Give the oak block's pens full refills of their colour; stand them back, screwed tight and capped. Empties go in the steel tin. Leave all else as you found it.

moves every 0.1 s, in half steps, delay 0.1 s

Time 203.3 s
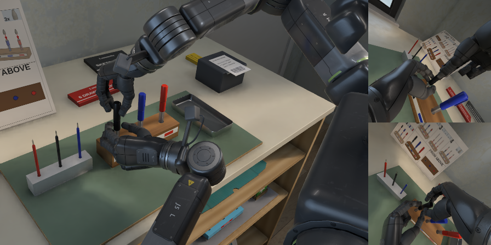C536 R476608402500600500416500554014t515532625i524562625m506562625r490540566l479539560e557546439 L477621401453521586588500548016t515469624i524438625m506438625r490460566l479461560e494645308

Rt500505500i500496500m500495500 Lm500504500
Rt500500499i500496500m500499500 Lt500497500i499501500m500502500
Rt500499499i500495500 Lt500501501i499501500
Ri500495500 Lt500494498i499505498m500503498r500500499l500500499
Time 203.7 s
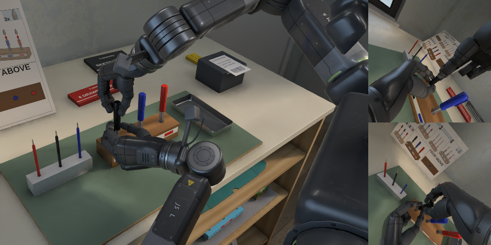C536 R476608402500600500416500554010t515533625i524557625m507559626r490540566l479539560e557546439 L477621401453521586588500548012t515467624i524440626m506440626r490460566l479461560e494645308

Ri500495500 Lt501487496i499508497m500507497r500500497l501500497
Rm500499499 Lt502482494i498510497m499508496
Rt501507498i499498499m500496498r500500499l500500499 Lt502484494r500500497
Rt501512497i498498498m500494498r500500497l501500497 Lt502483494m499508497r500500497l501500497
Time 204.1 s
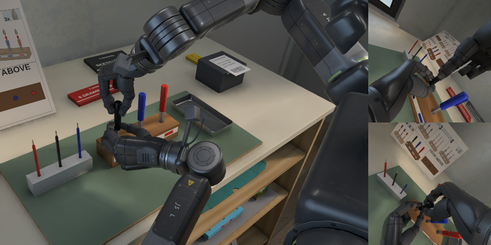C536 R476608402500600500416500554009t515532624i524553626m506559625r490540566l479539560e557546439 L477621401453521586588500548009t515466624i523441625m506442625r490460564l479461557e494645308

Rt501510497m500495498 Li499509497
Rt501510497i499497498m499495498r500500497 Lr500500497
Rt501511497i499495498m499493497r500500497l501500497 Lr500500497l500500498
hold
